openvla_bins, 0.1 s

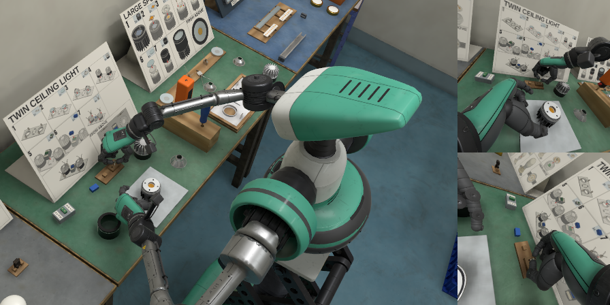R -354 33 1644, -20 62 75, -95 7 -31, 1, tips 18 34 106, 19 56 108, 6 43 73, -10 40 64, -21 39 58. L -255 124 1541, 21 -19 96, 90 42 -11, 55, tips 15 1 124, 15 -94 125, 6 -44 74, -10 -40 66, -22 -39 59. Base. Camera 1384, 18 -62 -77

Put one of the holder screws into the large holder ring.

142 131 122 130 123 122 1 128 128 128 128 128 128 128 128 128 128 128 128 128 128 128 128 128 128 128 128 128 146 128 128 128 128 128 128 128 128 128 128 128 128 128 128 128 128 128 128
